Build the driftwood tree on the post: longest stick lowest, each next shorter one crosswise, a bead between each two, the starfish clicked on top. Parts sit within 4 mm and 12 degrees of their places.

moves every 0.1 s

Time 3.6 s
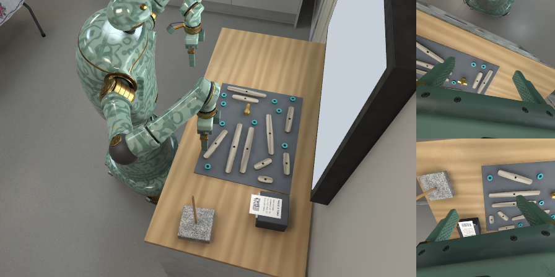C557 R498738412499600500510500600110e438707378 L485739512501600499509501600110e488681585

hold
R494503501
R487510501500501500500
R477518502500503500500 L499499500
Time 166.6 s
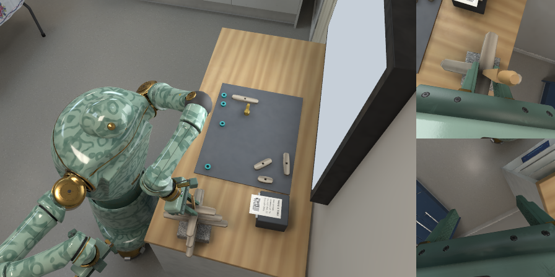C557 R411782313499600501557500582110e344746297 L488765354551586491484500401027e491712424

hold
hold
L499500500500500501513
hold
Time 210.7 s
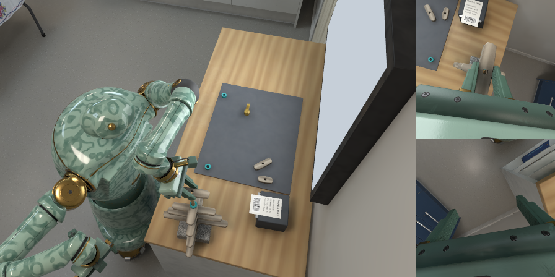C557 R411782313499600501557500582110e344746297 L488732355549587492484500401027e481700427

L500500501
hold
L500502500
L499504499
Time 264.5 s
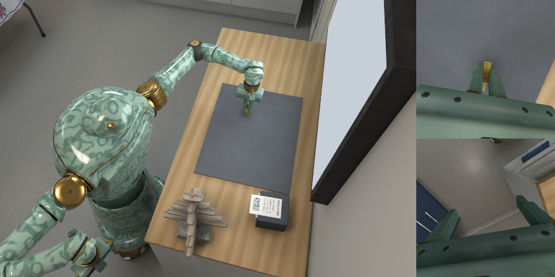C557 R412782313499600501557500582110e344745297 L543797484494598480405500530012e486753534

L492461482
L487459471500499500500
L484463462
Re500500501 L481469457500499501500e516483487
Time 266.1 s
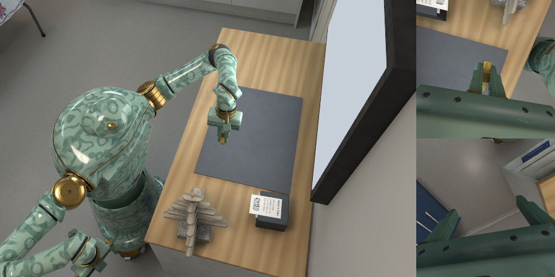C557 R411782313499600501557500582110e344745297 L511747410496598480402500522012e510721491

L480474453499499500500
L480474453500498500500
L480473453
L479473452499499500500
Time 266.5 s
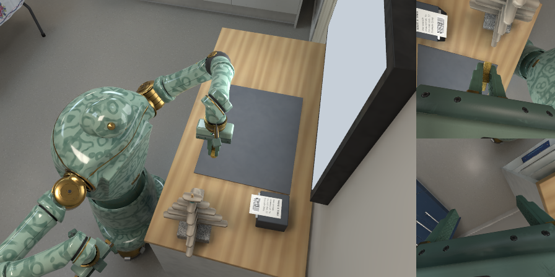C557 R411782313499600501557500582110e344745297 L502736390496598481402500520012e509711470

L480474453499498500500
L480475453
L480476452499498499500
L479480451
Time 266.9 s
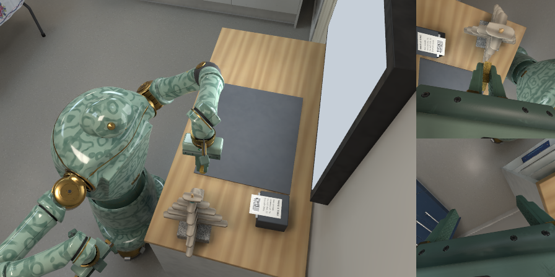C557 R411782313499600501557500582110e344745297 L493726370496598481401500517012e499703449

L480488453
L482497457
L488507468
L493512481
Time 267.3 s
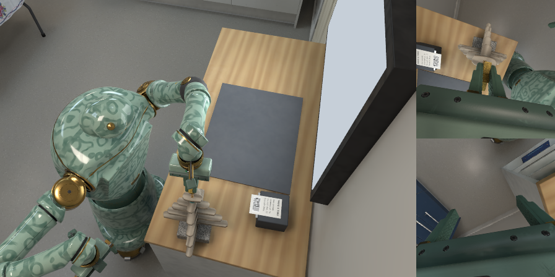C557 R411782312499600501557500582110e344745297 L486726353497598481401500517012e488702431

L498509493
hold
hold
hold
L500500500
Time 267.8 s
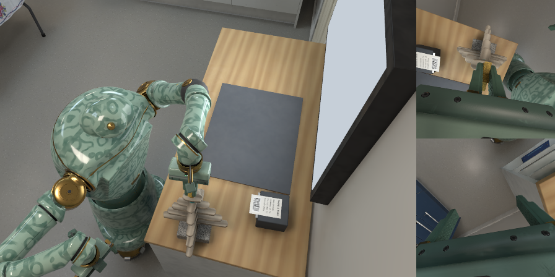C557 R411782313499600501557500582110e344745297 L485728352497598480401500517012e489704430

L500502500
L499505500
L499506501
L500505501
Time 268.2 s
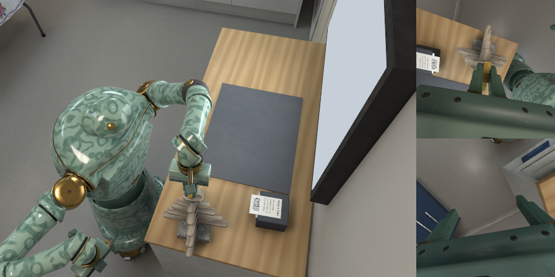C557 R411782313499600501557500582110e344745297 L485730352497598480401500517012e490704430

L500505500
L499504500
L499503501
hold
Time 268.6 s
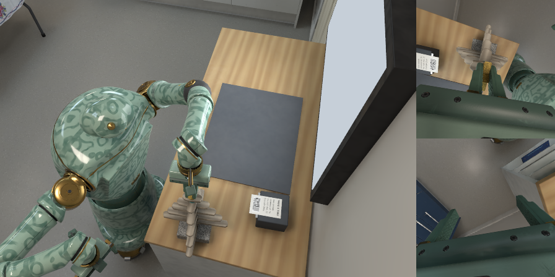C557 R411782313499600501557500582110e344745297 L486732352497598480401500517012e491705430

hold
hold
L499502500
L499505500
L499508500
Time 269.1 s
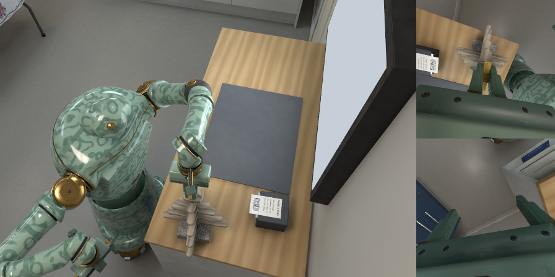C557 R411782313499600501557500582110e344745297 L486732352497598479401501517012e491706431

L499510500
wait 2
L499507500
L499504500
L499501500
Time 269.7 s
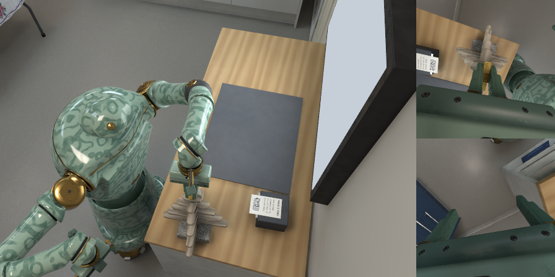C557 R411782313499600501557500582110e344745297 L486732352497598479401500517012e492706431

L499499500
L499498500
hold
hold
L499498501500500500500
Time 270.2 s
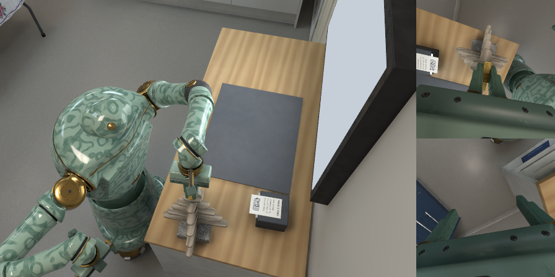C557 R411782313499600501557500582110e344745297 L486732352497598480401500517012e491706431

hold
hold
L499499500
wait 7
L499499500500500500529
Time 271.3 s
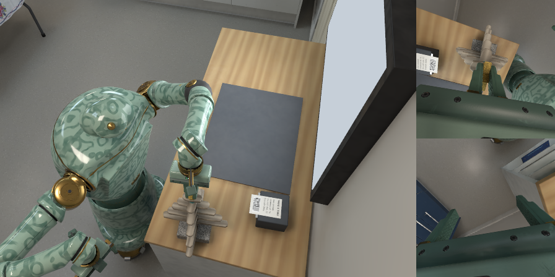C557 R411782313499600501557500582110e344745297 L486732352497598479401500517012e491706431

hold
hold
L500500501
hold
hold
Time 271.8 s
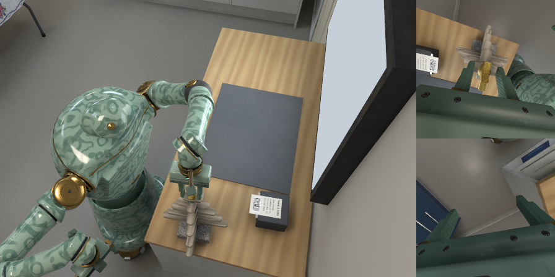C557 R411782313499600501557500582110e344745297 L486732352497598479401500517041e491706431

L500497501
L500480504
L501463510
L502456522
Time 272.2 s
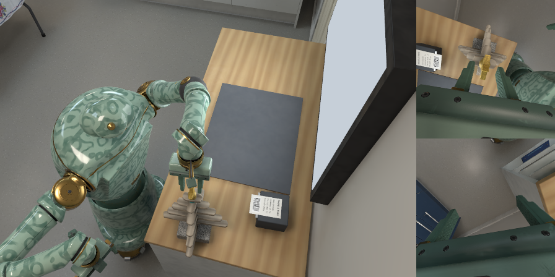C557 R411782313499600501557500582110e344745297 L486722355497598479401500517041e488702431

L505459532
L507467536
L505477533
L502488521
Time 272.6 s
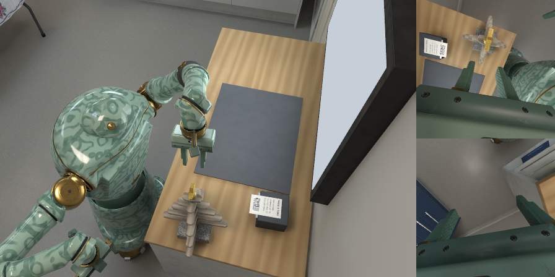C557 R411782313499600501557500582110e344745297 L488709369497598479401500517041e486694441

hold
hold
hold
hold
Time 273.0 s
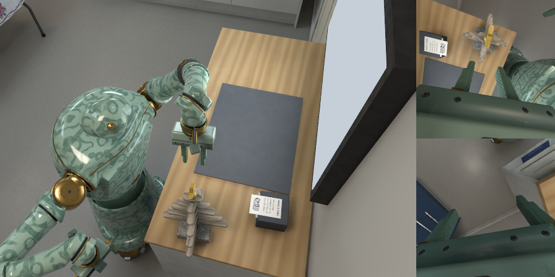C557 R411782313499600501557500582110e344745297 L488709369497598479401500517041e486694442

hold
hold
hold
hold
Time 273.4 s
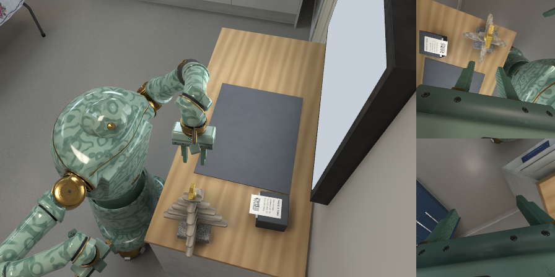C557 R411782313499600501557500582110e344745297 L488709369497598479401500517041e486694442

hold
hold
hold
hold
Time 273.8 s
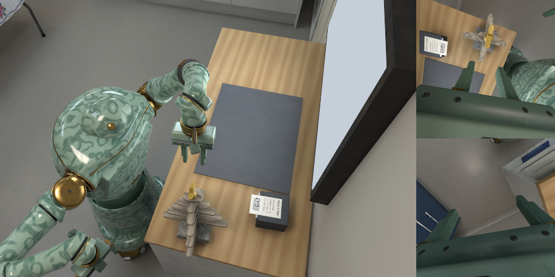C557 R411782313499600501557500582110e344745297 L488709370497598479401500517041e486694442

done
